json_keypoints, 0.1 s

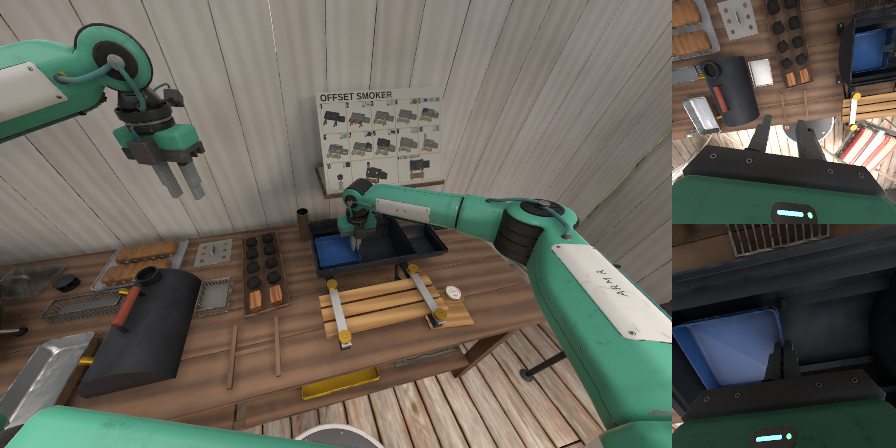R 661 0 128, 1 -1 -100, 32 -95 1, 2. L 478 337 441, 0 0 -100, -2 -100 0, 36. Base. Head 6 41. Camera 140 11 680, 75 8 -66, 10 -99 0
{"right": {"points": [660.7, 0.8, 247.9, 657.9, 10.7, 127.8, 665.0, -10.6, 128.0]}, "left": {"points": [477.7, 337.4, 560.8, 477.2, 309.1, 440.8, 478.2, 365.2, 440.7]}, "base": [0.0, 0.0, 0.000], "head": [0.103, 0.715]}

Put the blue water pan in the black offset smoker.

{"right": {"points": [660.5, -0.2, 236.9, 657.8, 9.4, 116.9, 664.2, -9.5, 116.9]}, "left": {"points": [477.0, 337.1, 561.1, 476.6, 308.9, 441.1, 477.6, 365.0, 441.0]}, "base": [0.1, -0.1, 0.000], "head": [0.102, 0.716]}
